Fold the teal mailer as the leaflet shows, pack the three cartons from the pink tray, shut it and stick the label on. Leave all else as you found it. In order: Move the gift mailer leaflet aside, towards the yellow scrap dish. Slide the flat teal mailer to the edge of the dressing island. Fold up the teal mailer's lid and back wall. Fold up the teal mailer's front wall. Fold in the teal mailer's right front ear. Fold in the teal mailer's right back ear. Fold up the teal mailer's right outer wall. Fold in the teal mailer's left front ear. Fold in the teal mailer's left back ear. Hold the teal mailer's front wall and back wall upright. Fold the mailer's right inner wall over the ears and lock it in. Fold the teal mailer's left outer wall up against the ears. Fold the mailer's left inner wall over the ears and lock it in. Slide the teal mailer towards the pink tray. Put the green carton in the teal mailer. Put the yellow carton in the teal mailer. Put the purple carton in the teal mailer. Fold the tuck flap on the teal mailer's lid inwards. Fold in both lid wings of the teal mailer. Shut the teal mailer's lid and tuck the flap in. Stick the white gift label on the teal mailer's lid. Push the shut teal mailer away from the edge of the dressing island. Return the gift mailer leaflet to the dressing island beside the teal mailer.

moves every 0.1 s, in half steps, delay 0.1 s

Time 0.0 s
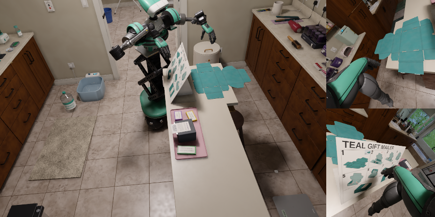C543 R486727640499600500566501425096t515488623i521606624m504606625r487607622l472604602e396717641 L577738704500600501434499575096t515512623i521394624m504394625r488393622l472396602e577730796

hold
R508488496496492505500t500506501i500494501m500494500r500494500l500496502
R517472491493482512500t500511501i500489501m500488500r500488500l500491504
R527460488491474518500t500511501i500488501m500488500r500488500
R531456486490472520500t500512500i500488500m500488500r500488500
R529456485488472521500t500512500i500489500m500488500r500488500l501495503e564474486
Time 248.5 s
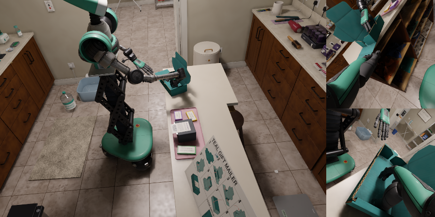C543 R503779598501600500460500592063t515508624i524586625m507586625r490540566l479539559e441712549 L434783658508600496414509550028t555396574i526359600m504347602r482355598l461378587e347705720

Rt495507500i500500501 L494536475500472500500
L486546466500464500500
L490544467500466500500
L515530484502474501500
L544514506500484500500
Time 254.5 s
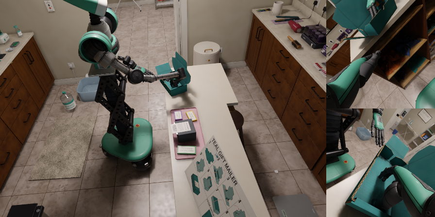C543 R503779598500600500459500591061t515508625i524585625m506583625r490540560l479539554e441712549 L440793654509600498402509518027t555396574i527359600m504350606r482355598l460379587e335719684

Rt500503500 L536462518500508500500m500501500
Ri500499500r500501501l500500501 L523446516502518501500m500497496
Rt500502500r500501502l500500502 L515456517502522504500m500496495
Rr500500503l500499502 L513470515502524504500
Rl500500502 L512474514501524506500
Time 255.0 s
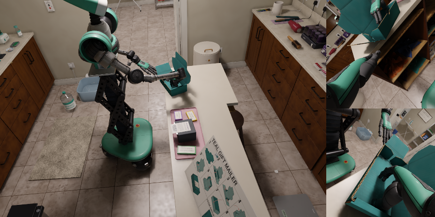C543 R503779598500600500460500591062t515508624i524586625m506583625r491541562l479540556e441712549 L443784657507600498405507532027t555396574i527359600m504350606r482355598l460378587e343719699

Rt500502500 L517476514501526506500
Ri500499500r499500501l500500502 L529478515501528506500
Rt500501500r499500501 L536480515502528504500m500501500
Rm500502500r500500501 L538480517502528504500m500497496
Rm500502501r500500501 L538480517502528504500
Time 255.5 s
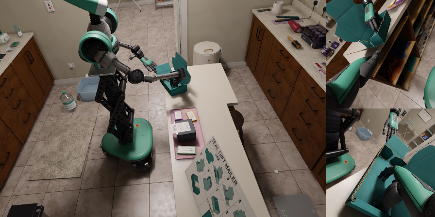C543 R503779598500600500460500591062t515508624i524586625m506583624r490541564l478540558e441712549 L450777662502600499417502556026t555396574i527359600m504351608r482355598l460378587e358714717

L539480518502528504500
L543482510504530505500
L547484501504532505500
L553484493504532505500
L554484489504532505500
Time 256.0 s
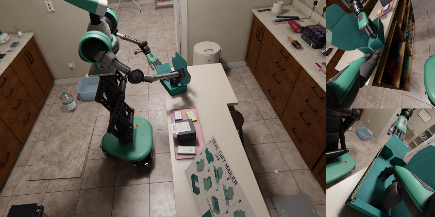C543 R503779598500600500460500591062t515508624i524586625m506583625r490541564l478540558e441712549 L461773663498600503436497577027t555396574i527359600m504350606r482355598l460378587e376712725

L552486485504530505500l500498497
L548490481504526505500i500497496
L543494478503522502500
L540494475503518502500m500496494
L532496482503514502500m500495493
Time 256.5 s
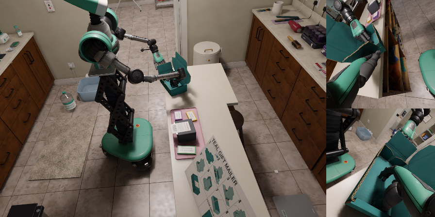C543 R503779598500600500460500591062t515507624i524586625m506583625r490541564l478540558e441712549 L471771659496600507453492588026t555396574i526359600m505351607r482355598l461378587e392716720

Lm500495492
L498502509500500500500m499495492
L478504528497494498500m499495492
L467504543495490496500m499495491
L462506549496490499500
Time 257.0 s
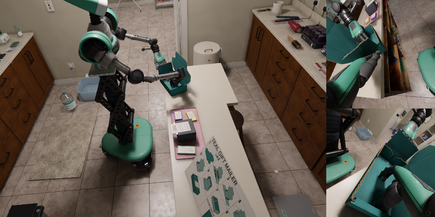C543 R503779598500600500460500591062t515508624i524586625m506583625r490541564l478540558e441712549 L468771663497600506453493588028t555396574i526359600m504347603r482355598l461378587e389713723

L460502555497492500500m500500497
L456494562m500500499
L467490553m500501503
L486494527500500500500m500501503
R498524496 L498500506m500502504
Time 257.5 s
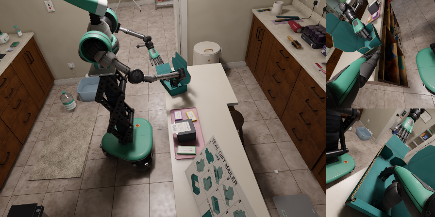C543 R503779598500600500460500592062t515507624i524585625m506583625r490541564l478540558e441712549 L459770675498600504449496586028t555396574i526359600m504347601r482355598l461378587e379702732

L503502500m500500501
hold
Lt504502501i500499498m501500500l500499499
Lt519519512i500507507m501507507r501508508l499499499
Lt522547530i499519516m501518515r503548523l502520514
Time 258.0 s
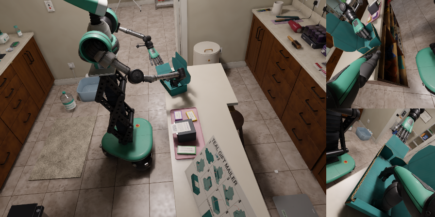C543 R503779598500600500460500591062t515507624i524585625m506583625r490541564l478540558e441712549 L459770675498600504449495586030t561400577i526361603m505348604r482357599l461378586e379702732

Lt500575544i498527519m502534520r506591505l511561514
Lt457590540i498526515m502536516r507591465l518580484
Lt445572522r505555447l513559461
Lt457542505m500514503l511522461
Lt481520497
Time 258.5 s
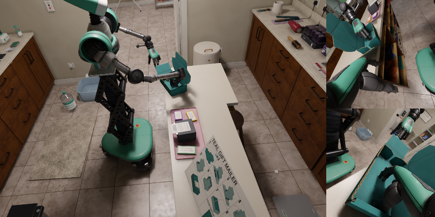C543 R503779598500600500460500591062t515507624i524585625m506583625r490541564l478540558e441712549 L459770675498600504449495586096t523507625i524396625m507391625r490460569l478461564e379702732

Lt489508497m500504500r500500496l502500494
L509500495494498498500t493494500i500505500m500507499l501500497
L519502482485496491500t495488501i500511501m500512500
L525502474477494484500t499484501i500510500m500512500e481526482
L528502471474492482500t500487500m500513500e479530478
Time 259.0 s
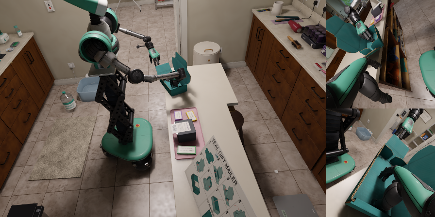C543 R503779598500600500460500591062t515507624i524585625m507583625r490541564l478540558e441712549 L463770671505600493447509584075t515497625i523408626m506405625r490460566l479461559e377704731

L529502472472492481500t500489500i500506499m500512500
L529504472472492481500i500510500m500512500
L531504471472492481500t500493500i500511500m500511500
L528504471474492482500t500496500i500509500m500505500
L530490465483496489500t500497500i500504500m500504500
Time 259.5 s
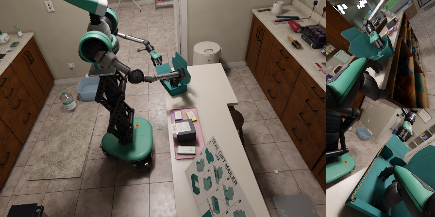C543 R503779598500600500460500591062t515507624i524585625m506583625r490541564l478540558e441712549 L469770663521593472445535576051t515487624i523420626m506421625r490460566l479461559e373713723

L533464455497504500500t500501500i500501500m500501500
L537444440513512510500t500492499i500504499m500505499r500500499l500500499
L539442434523516516500t501482497i500509498m500509498r500500497l500500497
L541446431529516518500t501477495i499512498m500511497
L541452431529518518500t500505501i500497501m500496501r500500501l500500501
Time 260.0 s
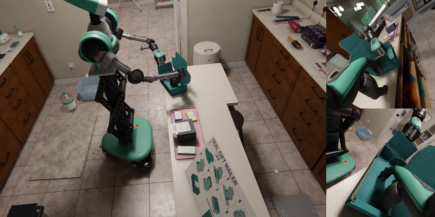C543 R503779598500600500460500591062t515507624i524585625m506583625r490541564l478540558e441712549 L477759649512597481451523584026t516471622i523429624m506430623r490460564l479461557e390715721

L539460434528518516500m500490502l500500502
L536472437527516514500i501492501m500488503
L531490443521512512500m500492501
L527508452511506506500
L521522460
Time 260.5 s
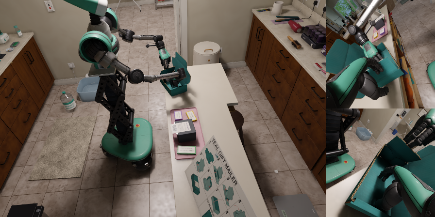C543 R503779598500600500460500591062t515507624i524585625m507583625r490541564l478540558e441712549 L485754635500600500460500592047t515484625i524422625m506421626r490460566l478461559e413718708

L517530465
L512526474m500498500
L508514486
L506506495
Lm500499501
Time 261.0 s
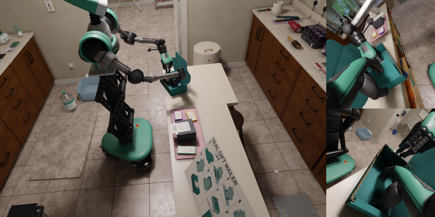C543 R503779598501600500460500591062t515507624i524585625m506583625r490541564l478540558e441712549 L487758630500600500460500592047t515484625i524423625m506420625r490460566l478461559e415719704

hold
hold
L506516495
L507530491m500499500
L507542491
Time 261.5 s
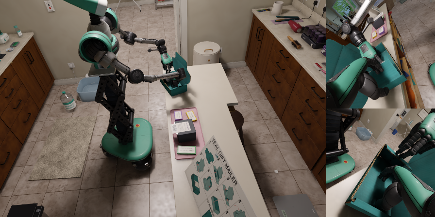C543 R503779598501600500460500591062t515507624i524585625m506583625r490541564l478540558e441712549 L487760629500600500460501592047t515484625i524422625m506421626r490460566l478461559e415720703

L506544495m501500500
L503542502
L499536507
L497530513
L496524515m500500501
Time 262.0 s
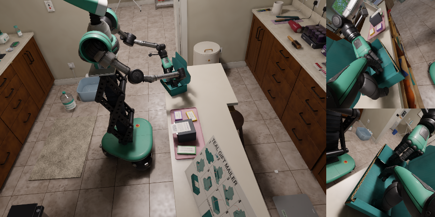C543 R503779598501600500460500591062t515507624i524585625m506583625r490541564l478540558e441712549 L487769629501600499460501592047t515484625i524422625m507421625r490460566l478461559e413722702

L499516512m499500501
hold
Li500501500m499501500
Lm500502500
L503504502503500500500t500497500i500501500
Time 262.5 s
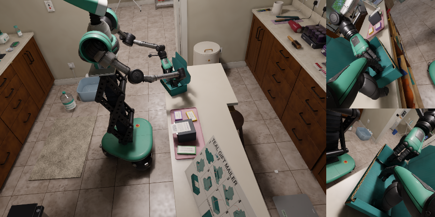C543 R503779598501600500460500591062t515507624i524585625m506583625r490541564l478540558e441712549 L486771630501600499460501592048t515484625i524422625m506421626r490460566l478461559e412722703

L504506505508500486500t500495500i499500500m500501499
L505506506511500476500t500495500i499500500
L505506506510500480500t500495500i499500500
Lt500496500i501500500
L506502502501500496500t500496500m500501500
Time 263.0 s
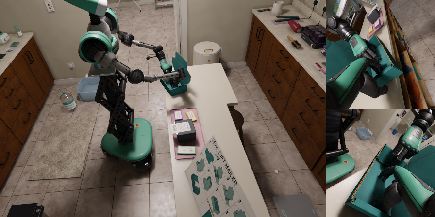C543 R503779598501600500460500592062t515507624i524585625m506583625r490541564l478540558e441712549 L487771631513599505460500592043t515478625i524420625m506421625r490460566l478461559e409722704

L505502504498500496500t500496500m500500501
L503502502498500496500t500496500i499500500m500500501
L503504502497500498500t500496500m500501500
L504504501498500496500t500496500m500501499
L504506501498502496500t499496500
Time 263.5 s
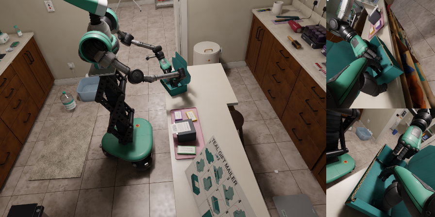C543 R503779598501600500460500591062t515507624i524585625m506583625r490541564l478540558e441712549 L487771631517599503460504592038t516472625i524418625m506420626r490460566l478461559e407722705

L504504501498502496500t499496500
L503504502497500498500t500496500
Lt500496500m500500501
L504504501t500496500i500501500
Lt500496500i500501500
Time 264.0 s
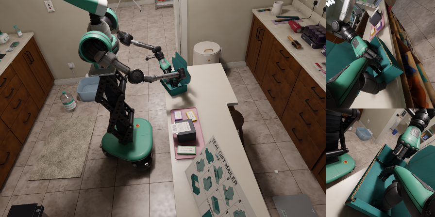C543 R503779598501600500460500591062t515507624i524585625m506583625r490541564l478540558e441712549 L487772632519598501461507592032t515466625i524418625m506420626r490460566l478461559e406722706

Lt500496500
Lt500496499m500500499
Lt500499499m500502499
L504504498t501494497i500504500m500505499r500499499
L505502496r500499498l501500499
Ll501500498
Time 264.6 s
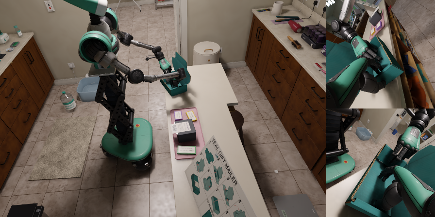C543 R503779598500600500460500591062t515507624i524585625m506583625r490541564l478540558e441712549 L487772631519598501461507592028t515464624i524420625m507421625r490459565l479461559e406722706

Lt501493498r500500498
L504502498t501491498i499503500r500500498
Lt501490497i499504500m500504499l500499499
Lt501489496l500499499
Lt501488496i500505499m500505499r500500499
Lt501487495l500500499
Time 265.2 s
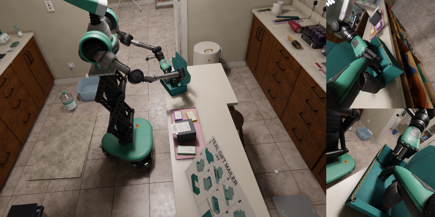C543 R503779598500600500460500591062t515507624i524585625m506583625r490541564l478540558e441712549 L487772632519598501461507592025t515463624i523421625m507423625r490459562l479460556e406722706

Lt501486495i500505499m499505499r500499498
Lt502485495l500500499
Lt502484495i499505500m500505499
Lt502483494i499506500m500505499l500500499
Lt502482493m500506498
